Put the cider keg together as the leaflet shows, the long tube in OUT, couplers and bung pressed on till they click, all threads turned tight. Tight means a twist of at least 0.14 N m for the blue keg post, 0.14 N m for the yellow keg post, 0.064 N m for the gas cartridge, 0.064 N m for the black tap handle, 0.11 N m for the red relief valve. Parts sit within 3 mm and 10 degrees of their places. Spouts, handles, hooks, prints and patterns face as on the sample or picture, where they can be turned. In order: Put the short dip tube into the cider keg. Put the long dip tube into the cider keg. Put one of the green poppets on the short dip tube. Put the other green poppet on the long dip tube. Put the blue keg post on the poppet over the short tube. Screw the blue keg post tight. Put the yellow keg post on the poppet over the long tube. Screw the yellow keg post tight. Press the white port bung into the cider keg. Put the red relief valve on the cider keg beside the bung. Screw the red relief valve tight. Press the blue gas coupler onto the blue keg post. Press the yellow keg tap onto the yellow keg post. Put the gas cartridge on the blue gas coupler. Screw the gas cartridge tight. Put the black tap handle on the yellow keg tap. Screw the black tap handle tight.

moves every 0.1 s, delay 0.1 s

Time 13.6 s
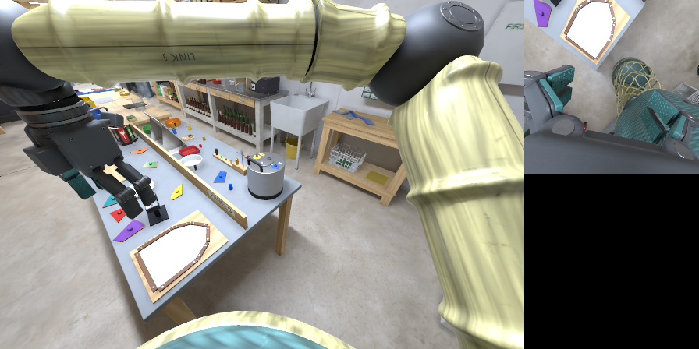C537 R432559309500600500593500463112e551505322 E521538

hold
R500498500
R500494500e500494500
R500488500e500487500
R500482500e500482500
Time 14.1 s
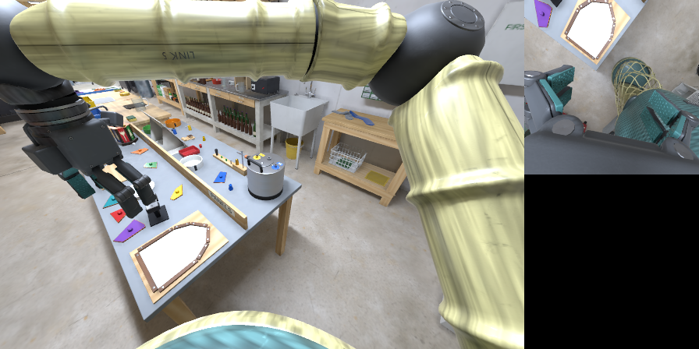C537 R432558309500600499593500463112e551505322 E521538

R500478499e500480500
R500475500e500478499
R500477500e500479499
R500480500e500480500
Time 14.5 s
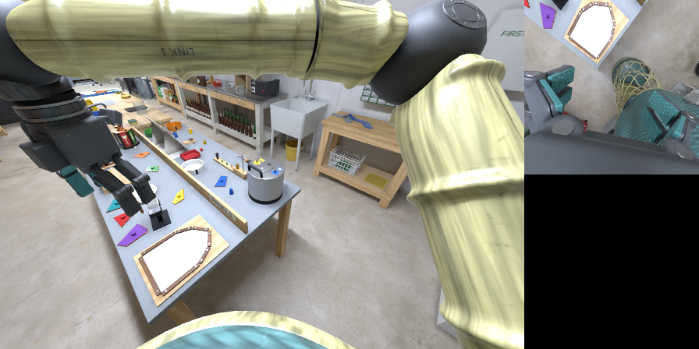C537 R432557309500600499593500463112e551504322 E521538

R500481500e500480500
R500479500e500480500
R500480500e500481500
R500481500e500481500
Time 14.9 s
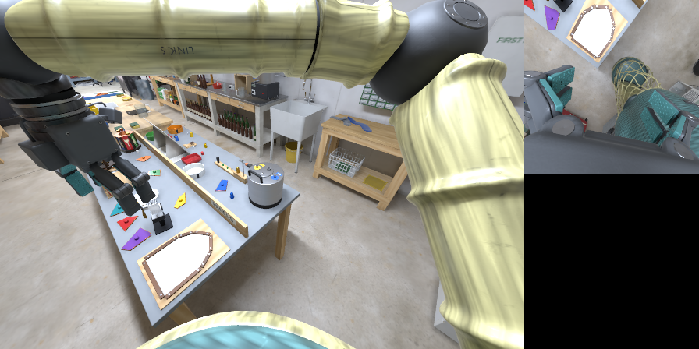C537 R432557309500600499593500463112e551505322 E521538

R500482500e500481500
R500481500e500481500
R500481499e500481500
R500481499e500481500
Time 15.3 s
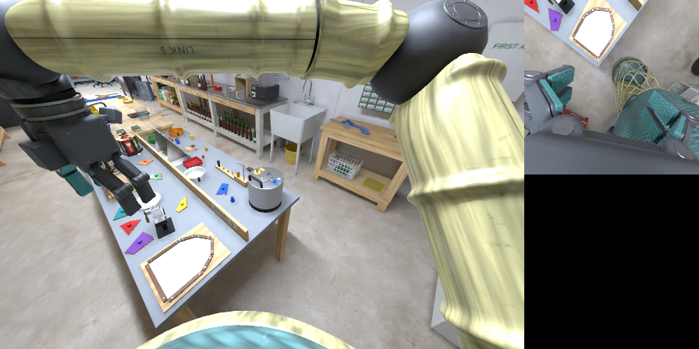C537 R432557309500600499593500463112e551505322 E521538

R500481500e500481500
R500482500e500481500
R500482500e500481500
R500482500e500481501
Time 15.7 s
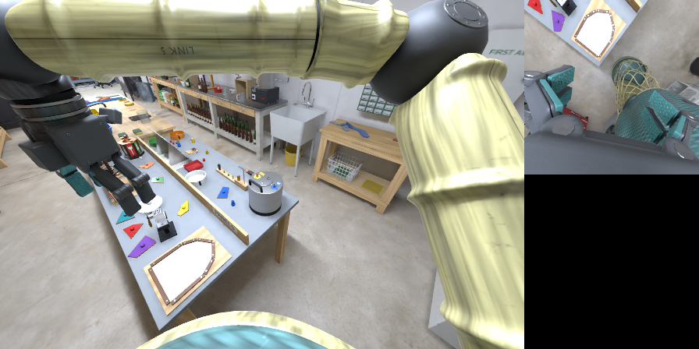C537 R432557309500600499593500463112e551505322 E521538

R500485500e500482502
R500492500e500488501
hold
hold
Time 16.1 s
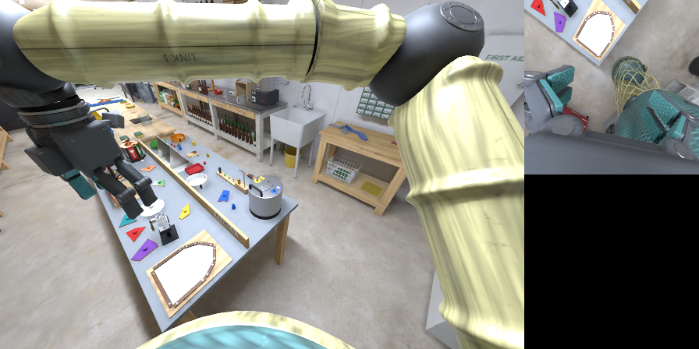C537 R432559309500600500593500463112e551505322 E521538

hold
hold
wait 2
R499501501
R499503503502501500500
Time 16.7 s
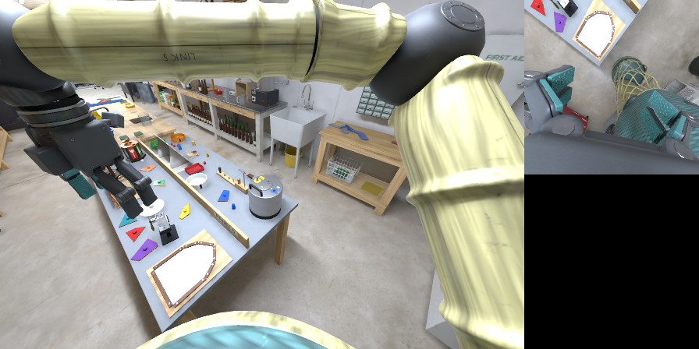C537 R432559309500600500593500463112e551505322 E521538

R500506505504501501500
R500509508505501501500
R500511511506501501500
R500513514508501501500e502494496
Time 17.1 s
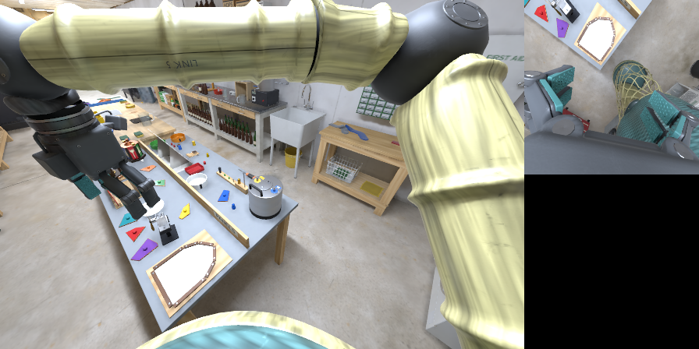C537 R431562312499600504592503462112e552504322 E521538

R500516517509501502500e503492494
R501517518510501502500e504491494
R502518520511501502500e504492494
R503519523513500503500e504491493
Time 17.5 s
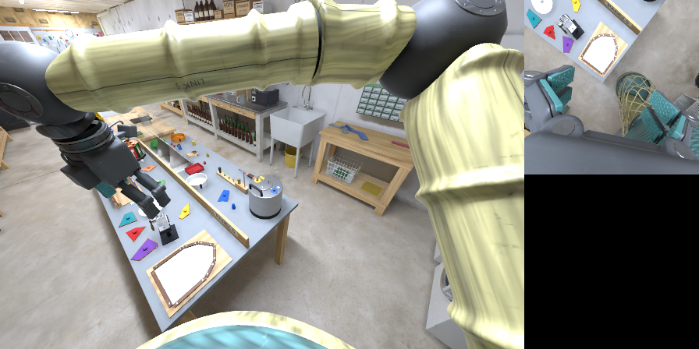C537 R432569319497598517592510461112e553502320 E521538

R504520525514499503500e505490493
R505519525514498503500e505489492
R507520525514497503500e505489491
R509520525515496503500e506488490
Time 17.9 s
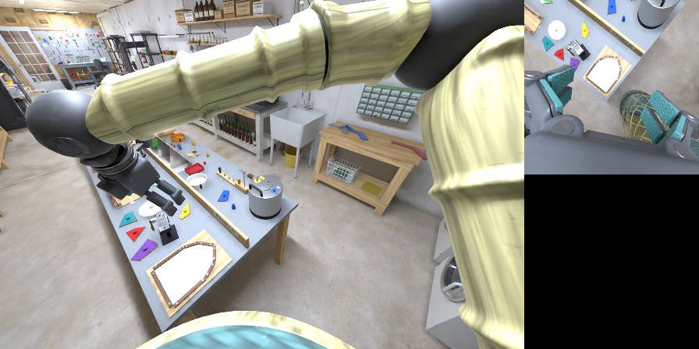C537 R433578330493593536591521465112e555498317 E521538

R510519525515494503500e506487489
R511518523514493502500e506487489
R513517520513492502500e507487488
R514517518513490502500e509486487
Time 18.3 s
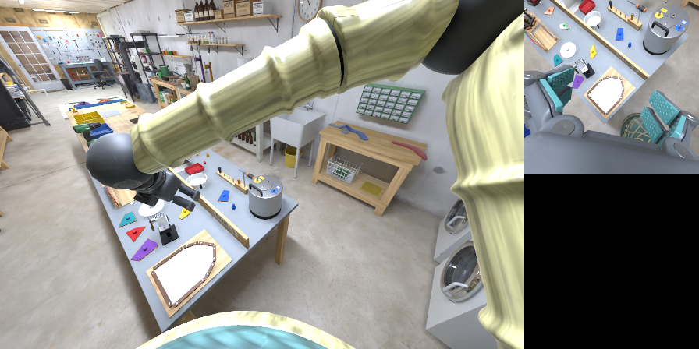C537 R438587341486582555593531478112e557493313 E521538

R516516516512488502500e509486486
R517515513510488502500e510486486
R518513511508488502500e511486486
R518511510506487502500e512486485
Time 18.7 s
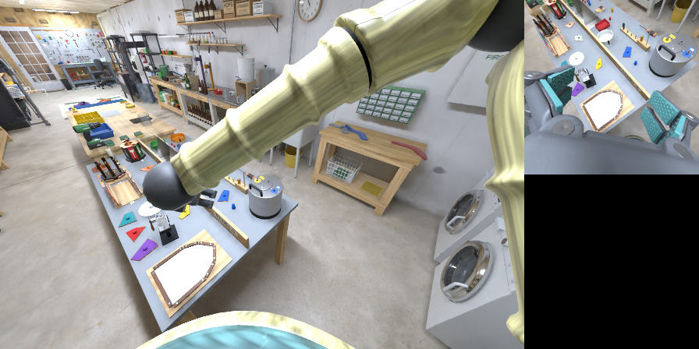C537 R445595349471570565593536503112e562485305 E521538

R519509508505487503500e514487485
R520507507503487503500e515488485
R522506506501488502500e516489484
R524505505500488501500e517489483
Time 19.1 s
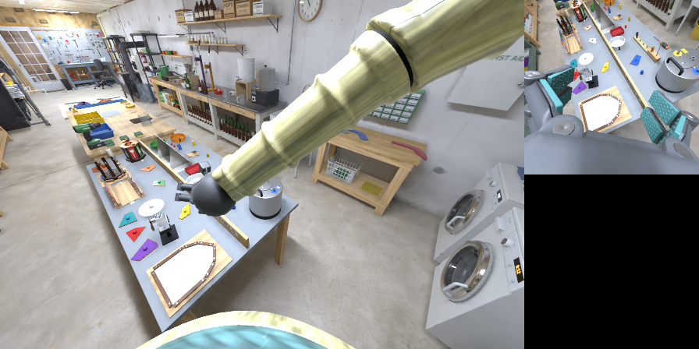C537 R454599352455564562589539524112e569480299 E521538

R526506502499488500500e517489483
R530508500498489499500e517489483
R534510496496489497500e517490483
R537512493495490496500e516490482
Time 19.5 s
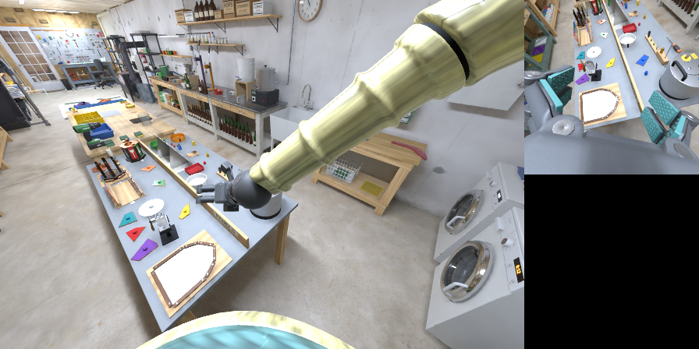C537 R467602353445565552584540538112e577476292 E521538

R541513492494491494500e515490481
R544515489493491492500e514491482
R546515487492492491500e514491482
R549516486492493490500
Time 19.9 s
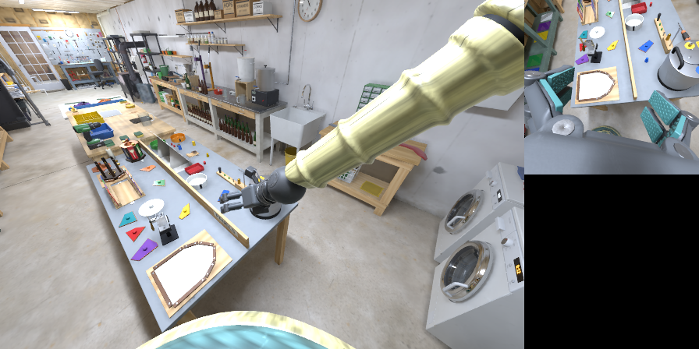C537 R483607349444573539581537546112e583474286 E521538

R551516485492494489500e511493482
R552516484492496488500e510493482
R553515483492497488500e509493483
R553513483492497488500e509493484
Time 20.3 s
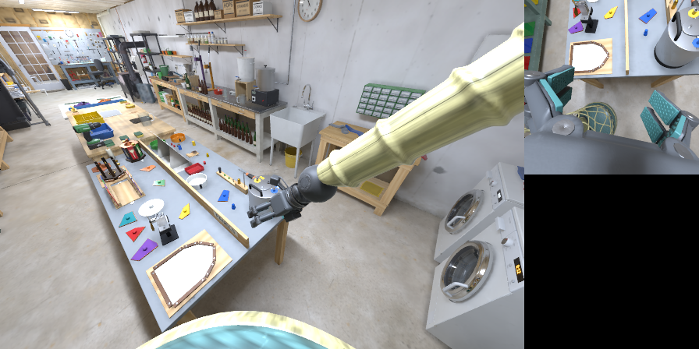C537 R505614342453585525582530550112e590471279 E521538

R552511484493498487500e508494485
R550510484493498487500e507495486
R548509485493499487500e505496487
R545507486494500488500e505496488
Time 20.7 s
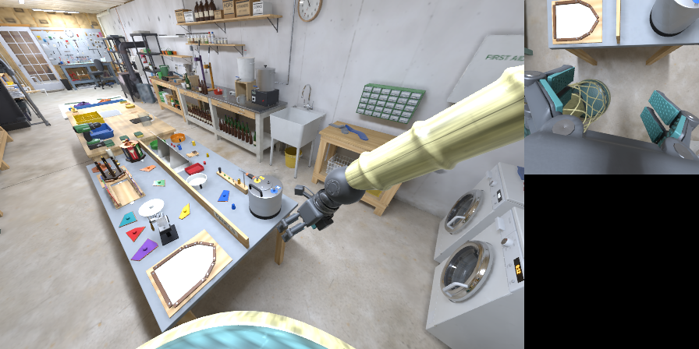C537 R529620334468594514584521550112e596470272 E521538

R543506486495500489500e505496489
R539505487495500489500e503496491
R535504488496500490500e502497492
R531502490497500491500e502497492
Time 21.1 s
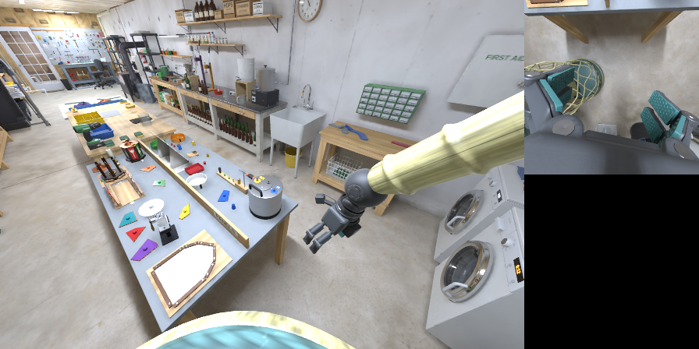C537 R549623328484599506587511549112e600469267 E521538

R527501492497501492500e501498494
R522501493497501493500e500499495
R516501495498500495500e500499497
R511500496499500496500e500498498
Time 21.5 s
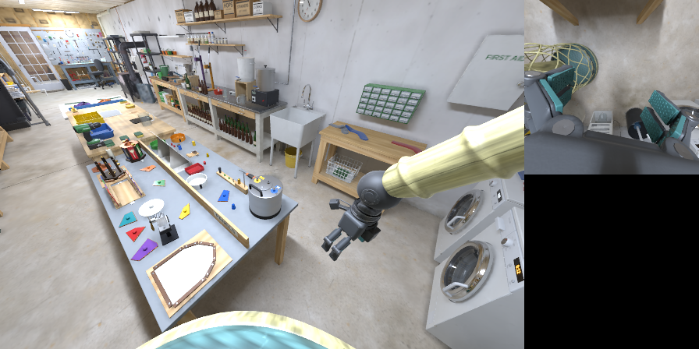C537 R562624324496600501588503548112e603468263 E521538

R508500497499500497500
R504500499
hold
hold
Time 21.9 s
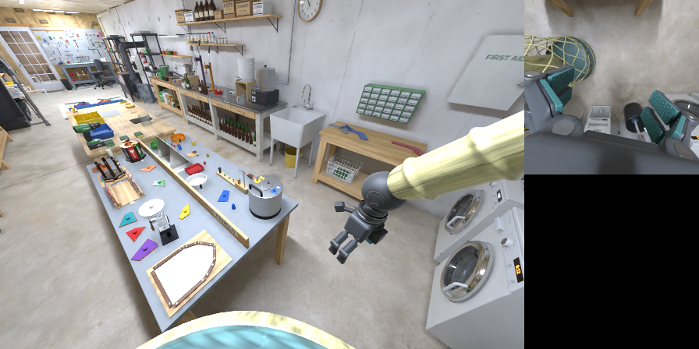C537 R566624322500600500588500548112e603468262 E521538

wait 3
R499500500
hold
hold
B501500500
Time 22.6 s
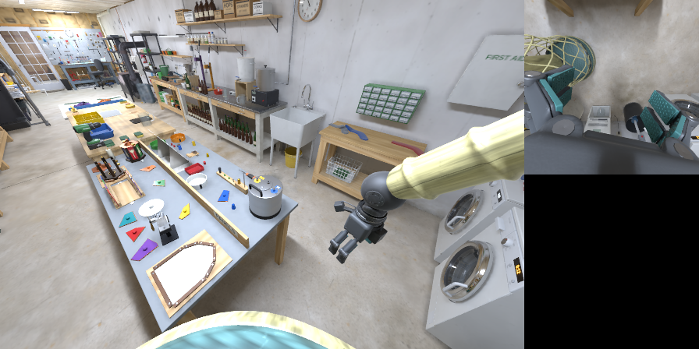C537 R566624322500600500588500548112e603468263 E521538

B504500498
B509500496
R500500501 B516500494
B522500492
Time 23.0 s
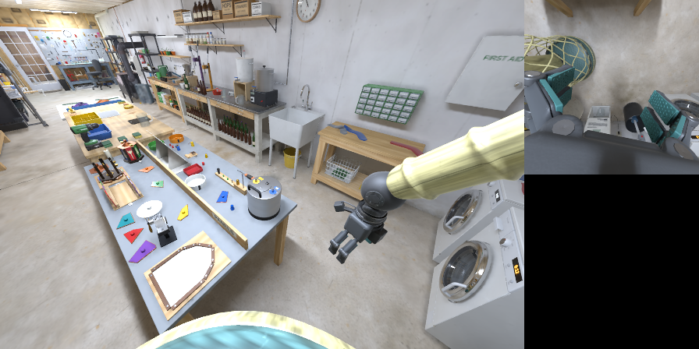C537 R566624322500600500588500548112e603468263 E521538

B526500490
B532500488
B537499485
B542499483
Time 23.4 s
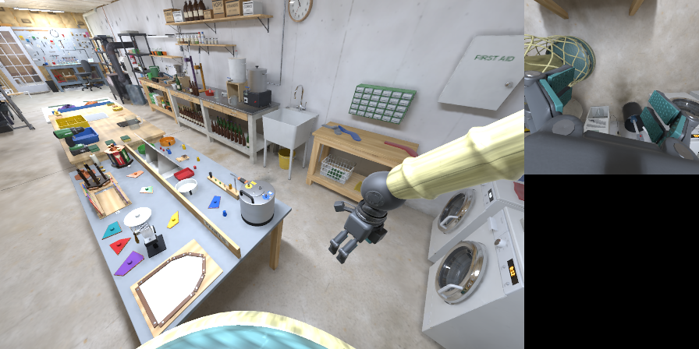C537 R566624322500600500588500548112e603468263 E521538

B547499484
B551499482
B554499480
R500500500 B557499479
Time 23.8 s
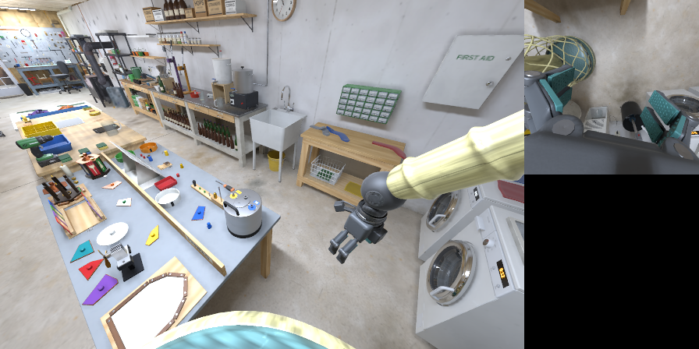C537 R566624322500600500588500548112e602468260 E521538

B561499477
B564499476
B566498475
B568498474
